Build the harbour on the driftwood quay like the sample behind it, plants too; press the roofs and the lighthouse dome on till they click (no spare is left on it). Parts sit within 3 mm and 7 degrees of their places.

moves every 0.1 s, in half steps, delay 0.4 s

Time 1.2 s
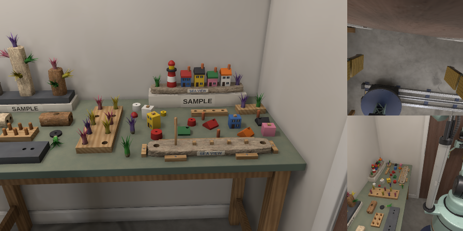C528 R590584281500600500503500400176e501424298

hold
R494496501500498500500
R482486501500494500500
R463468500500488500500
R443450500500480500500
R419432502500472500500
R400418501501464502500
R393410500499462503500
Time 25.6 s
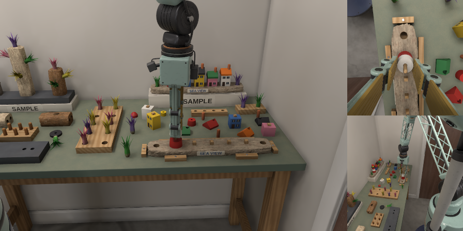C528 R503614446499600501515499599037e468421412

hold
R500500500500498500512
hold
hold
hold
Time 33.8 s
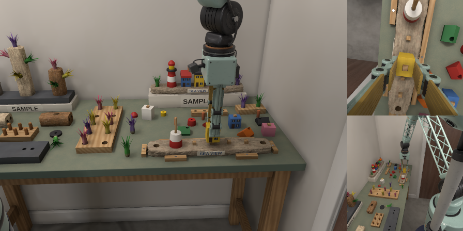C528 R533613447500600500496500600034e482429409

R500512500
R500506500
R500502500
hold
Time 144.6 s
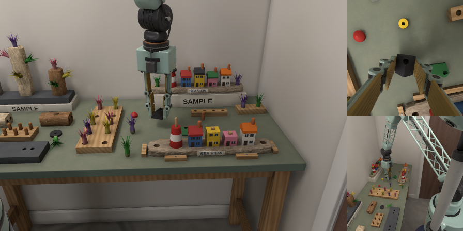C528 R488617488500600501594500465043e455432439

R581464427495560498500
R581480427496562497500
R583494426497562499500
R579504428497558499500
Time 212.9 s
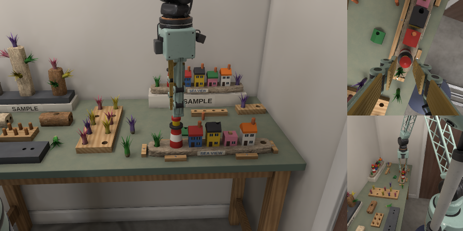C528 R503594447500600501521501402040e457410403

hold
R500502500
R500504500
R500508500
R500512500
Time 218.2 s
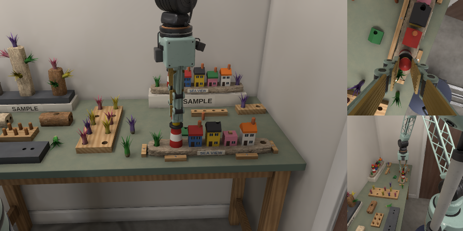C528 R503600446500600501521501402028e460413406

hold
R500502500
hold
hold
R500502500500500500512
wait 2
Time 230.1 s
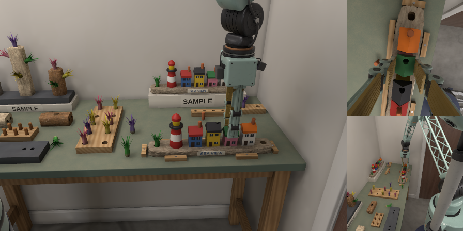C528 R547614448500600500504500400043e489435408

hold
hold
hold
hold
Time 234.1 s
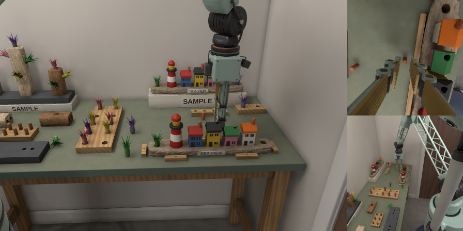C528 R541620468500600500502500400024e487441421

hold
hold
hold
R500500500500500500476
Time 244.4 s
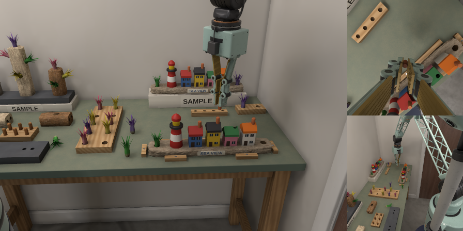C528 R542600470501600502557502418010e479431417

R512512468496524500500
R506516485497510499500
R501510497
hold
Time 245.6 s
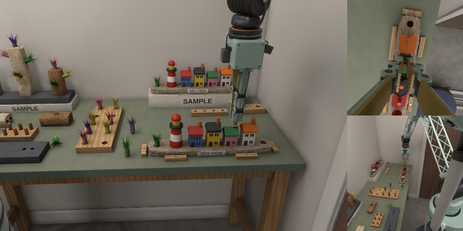C528 R551602449500600500505500400010e486429404

R500516500500500500500
R500510500
hold
hold
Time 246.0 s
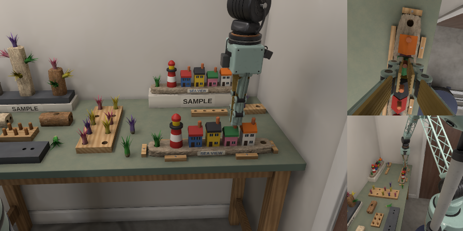C528 R551606448500600500504500400010e487431405

R500502500500500500511
hold
hold
hold
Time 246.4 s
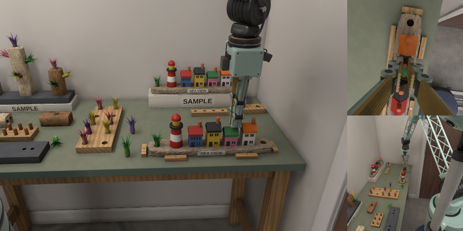C528 R551608448500600500504500400010e488432406

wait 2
R500492500500500500540
R500482500500500500540
R501468502500500500540
R502460503500500500530
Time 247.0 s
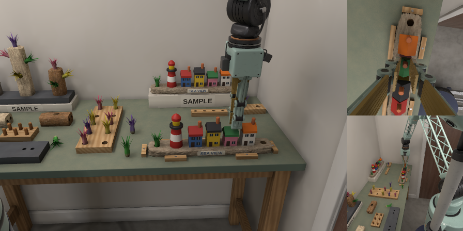C528 R551608448500600500504500400021e488432406

R504468516501498502500
R510480531501496502500
R520494556503494501500
R526498575504490500500
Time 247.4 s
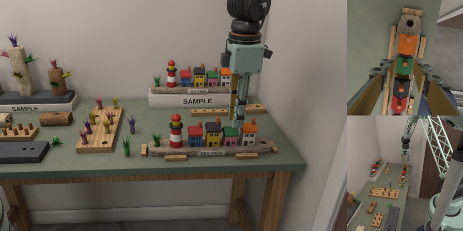C528 R551604449500600500504500400049e487430405

R533502592507488501500
R536504601509488500500
R536500606511488499500
R535500608512488500500
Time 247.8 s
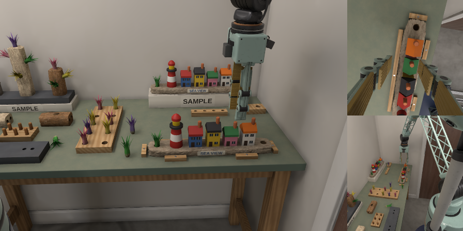C528 R553599458499600502508502400064e486432409

R537502608512486500500
R537504608512486500500
R538502605513488499500
R537506603513488499500
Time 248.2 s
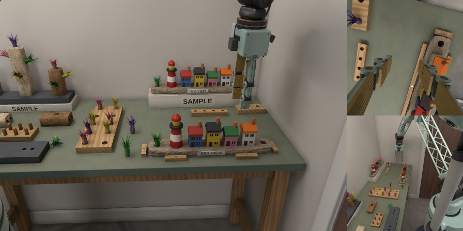C528 R560599476498600505516506401064e489440416

R531518593511488499500
R527528577511492499500
R519530551509496500500
R512522530508496498500
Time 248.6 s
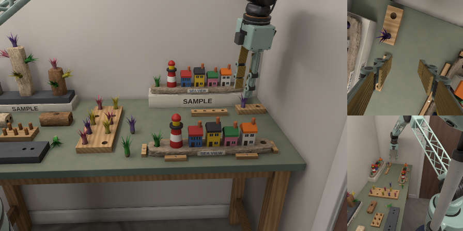C528 R569599502495599511527512404064e495457429

R506510515
hold
R500500500
hold
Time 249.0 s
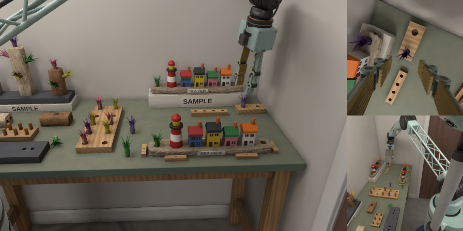C528 R573604516493599514532515406064e499468434

hold
R502500499
hold
R502500499
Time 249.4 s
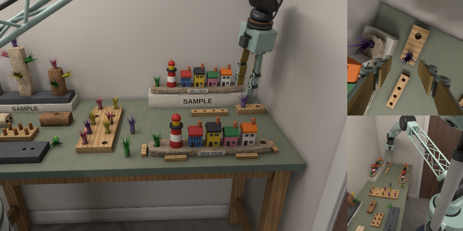C528 R573605518494598516533517407064e499469435

R502500499
hold
hold
hold
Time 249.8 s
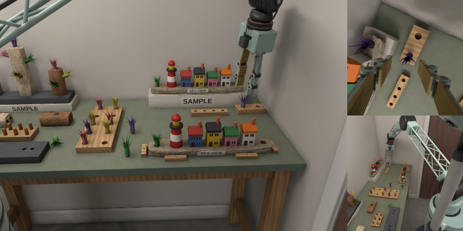C528 R574605518494598517533517407064e499469434

R498504501
R498510501
R498520501
R500526500
R500528500
R500526500
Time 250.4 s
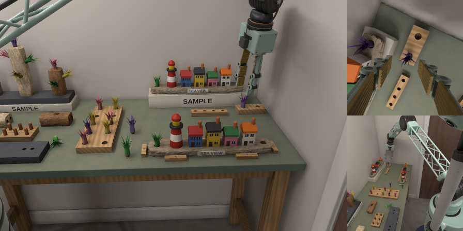C528 R574606518494598517533517407064e499469434

R500520500
R500514500
hold
hold
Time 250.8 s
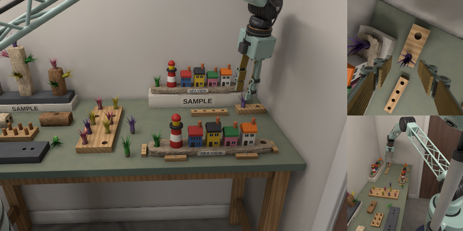C528 R574611518494598516533517407064e500471435

hold
hold
hold
hold
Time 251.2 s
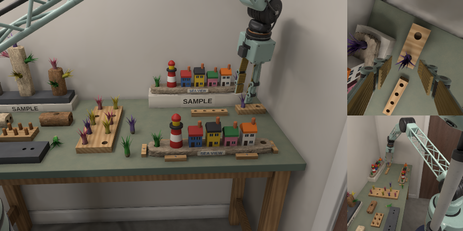C528 R574614518494598517533517407064e501473436

R498500501
hold
hold
hold
R500500500500500500484
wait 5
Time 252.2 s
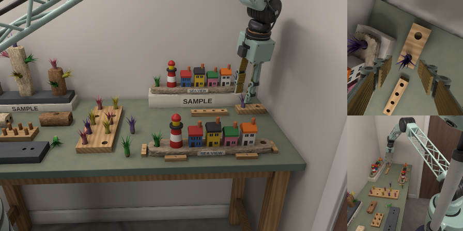C528 R573614518494598517533517407064e500473436

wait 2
R500492500
R499482498
R500462496
R501444493
R501424477
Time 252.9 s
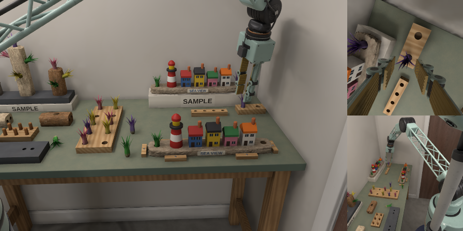C528 R573614518494598517533517407049e500473436

R501416456
R502418430499502503500
R503430411
R501450396498502501500
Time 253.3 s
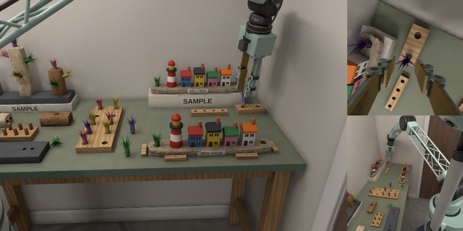C528 R573604516495598517533518407049e498465433

R502466389
R501482387497502502500
R503494386497502502500
R501500387
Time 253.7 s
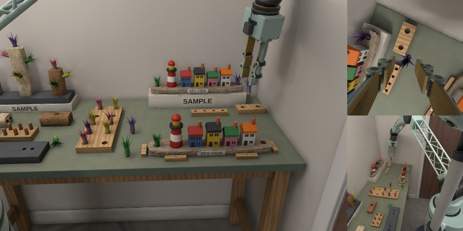C528 R574589503495598517532518407049e496452423

R502500389497502502500
R502502393
R503502402
R503508423
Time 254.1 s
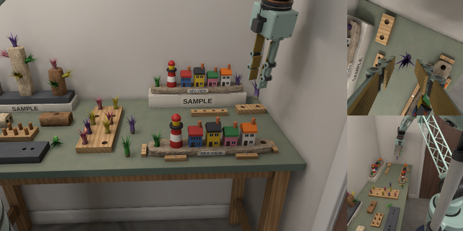C528 R574584476496598518531518407049e494437405

R499516445496502500500
R500534470
R499548487
R501566497
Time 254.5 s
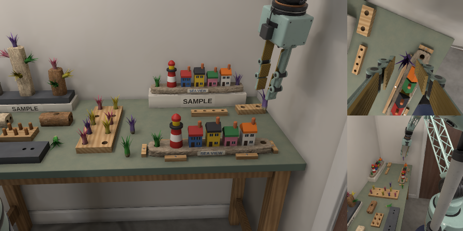C528 R575584456496598518530518406049e494432396

R500572500
R500568500
R500556500500500500500
R499538498
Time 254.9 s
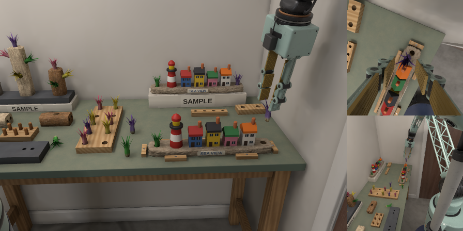C528 R575591448496598517529517406049e496433393

R500524500
R500508500
R500502500
hold
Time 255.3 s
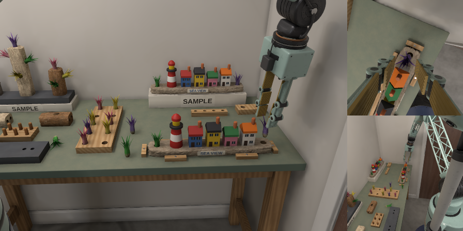C528 R575605448495599516529517406049e502441396

hold
R500504500
R500508500
R500514500
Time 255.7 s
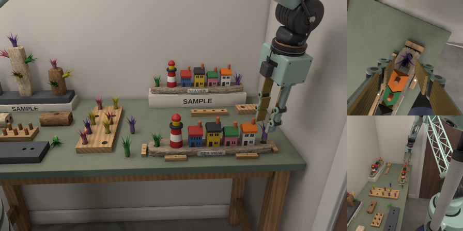C528 R575608448496599516529517406049e504442397

R500518500
R502522499
R502522499
R500516500502500499500
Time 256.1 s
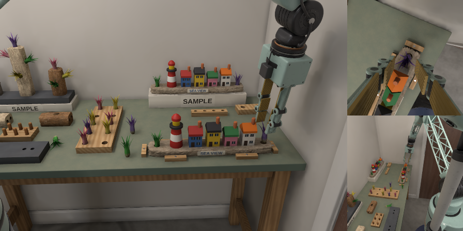C528 R575609448496599516529517406049e504442397

R498508501
hold
R500500500
hold
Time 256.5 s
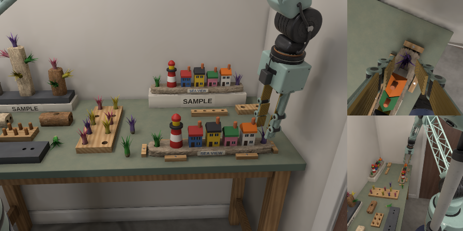C528 R575614448496599516529517406049e506445398

hold
R500500500500500500513
hold
hold
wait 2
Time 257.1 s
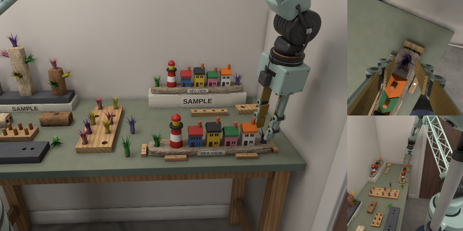C528 R575615448496598517529517406049e506445398

hold
R500492500500500500522
R500482500
R500464500
R497448499
R485430494498498501500
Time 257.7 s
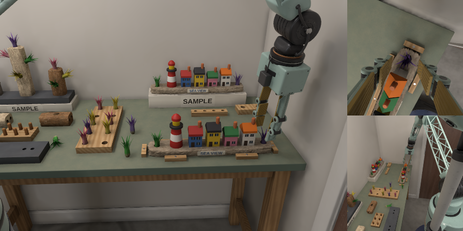C528 R575615448496598517529517406062e506445398

R472418491496496500500
R449412487493492499500
R430414482493488499500
R413424475490484499500
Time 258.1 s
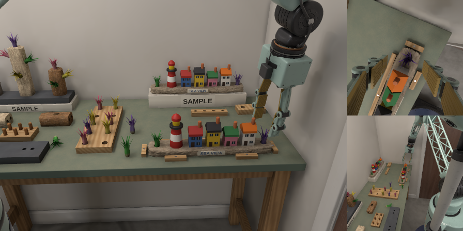C528 R575607448496598517529517406084e503441396

R401436471487482498500
R394454470486482499500
R397470471487482501500
R410488475487484501500
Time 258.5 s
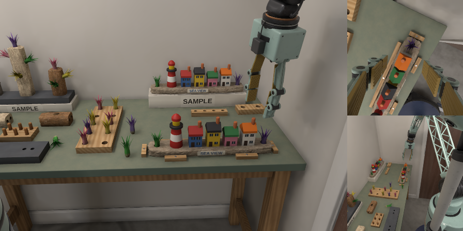C528 R565589445497599514534514407084e490426393

R427496481489486501500
R451502486492490502500
R469502490
R486502496
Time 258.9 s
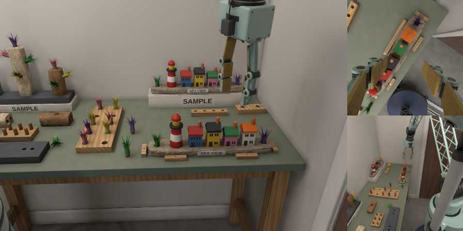C528 R543578439500600506547505412084e471412389

R496500500497498504500
hold
R500502500498500501500
hold
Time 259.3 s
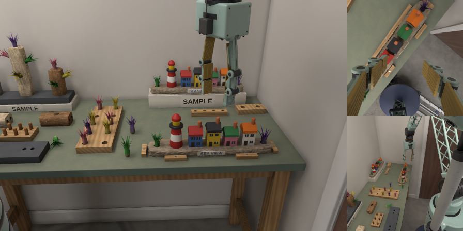C528 R532578435501600501553500415084e464407389

hold
hold
hold
hold
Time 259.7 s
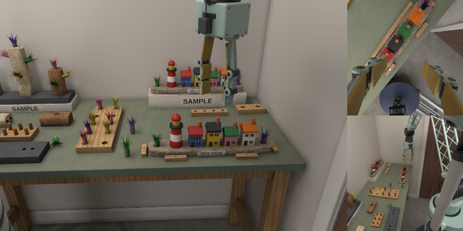C528 R531578435500600500553500415084e464408390

hold
hold
hold
hold
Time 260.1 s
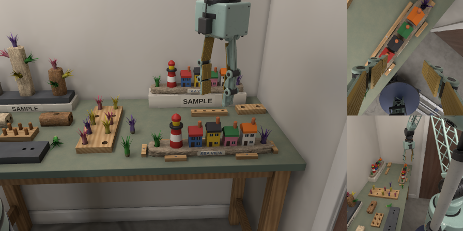C528 R531578435500600500553500415084e464408390

hold
hold
hold
hold
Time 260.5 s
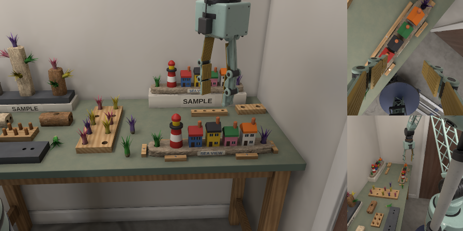C528 R531578435500600500553500415084e464408390

done
